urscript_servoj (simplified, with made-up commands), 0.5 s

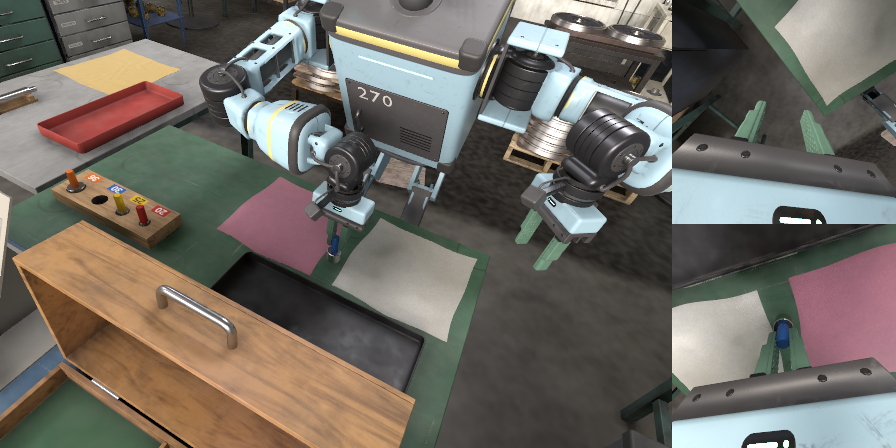R joints 107 7 -88 93 77 -92 87, 447 41 64, 0 -1 -100, -1 -100 1, 15. L joints 118 79 -77 124 96 -99 -6, 398 378 197, 1 -1 -100, -79 -62 0, 50. Torso joints 358. Base. Camera 971 252 634, -68 -28 -68, -47 87 11
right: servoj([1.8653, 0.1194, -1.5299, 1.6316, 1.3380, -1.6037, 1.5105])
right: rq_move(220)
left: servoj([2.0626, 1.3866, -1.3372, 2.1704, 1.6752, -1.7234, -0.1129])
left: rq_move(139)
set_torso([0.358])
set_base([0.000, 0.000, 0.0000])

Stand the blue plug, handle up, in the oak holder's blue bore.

right: servoj([1.9655, 0.2579, -1.4077, 1.7369, 1.4618, -1.7241, 1.4656])
right: rq_move(255)
left: servoj([2.0614, 1.3863, -1.3382, 2.1705, 1.6742, -1.7223, -0.1126])
set_base([0.000, 0.000, 0.0001])
